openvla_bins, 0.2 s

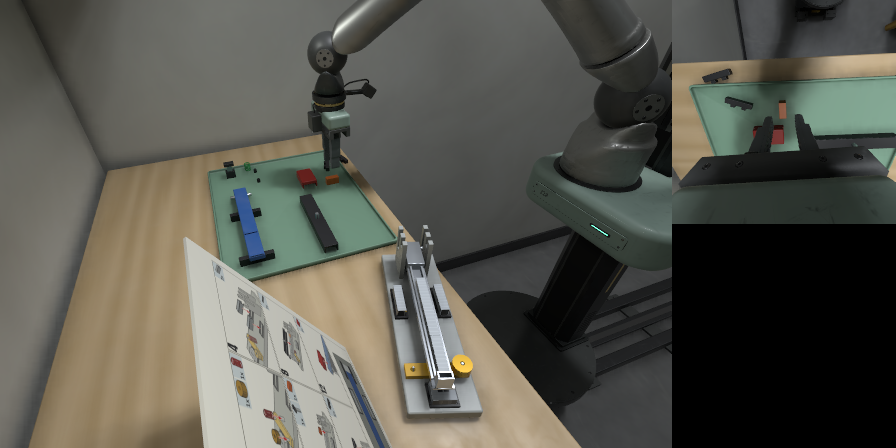R -10 -149 830, 3 79 62, 37 57 -73, 31. Camera 469, -2 -78 -62

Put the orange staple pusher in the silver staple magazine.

128 137 138 128 133 133 72
